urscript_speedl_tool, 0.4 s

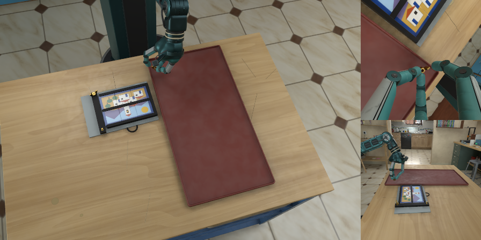R -27 978 673, -36 93 2, -40 -18 90, 17, tips 0 -8 153, 29 17 152, -8 5 153. Base. Camera 1028, 5 90 43, 100 -5 0

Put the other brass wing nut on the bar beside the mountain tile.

speedl(in_tool([0.023, -0.012, -0.006, 0.00, -0.01, 0.02]), a=5)
rq_move(251)
set_thumb([0.000, 0.000, 0.000])
set_index([0.000, 0.000, 0.000])
set_middle([0.000, 0.000, 0.000])
set_base([0.000, 0.000, 0.000])
